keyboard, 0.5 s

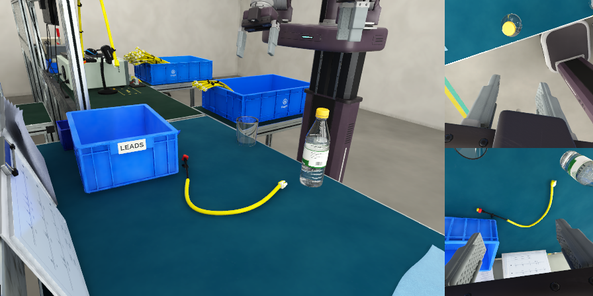R 102 92 938, -11 91 -41, 82 -14 -55, 94. L 310 32 778, 1 100 0, -9 0 100, 50. Camera 425, 1 40 92, 100 -3 0

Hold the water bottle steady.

R> d22 f8 s60 k13 q10 j5 L> a13 f15 s10 e18
